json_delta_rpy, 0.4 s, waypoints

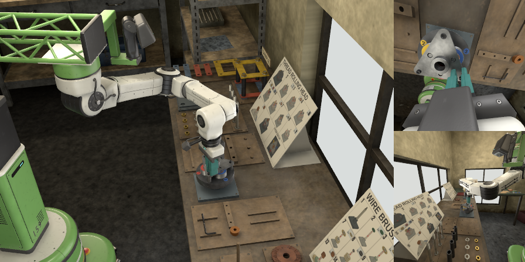R 729 43 921, 0 0 -100, 63 -78 0, 13. Base. Camera 944 -1156 1962, -17 80 -58, 98 18 -5

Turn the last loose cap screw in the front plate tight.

{"arm": {"position": {"x": -26.3, "y": -11.2, "z": 0.2}, "rotation": {"roll": -0.2, "pitch": -0.2, "yaw": -0.1}}, "base": {"forward": 0.2, "left": -0.2, "turn_left": -0.1}}
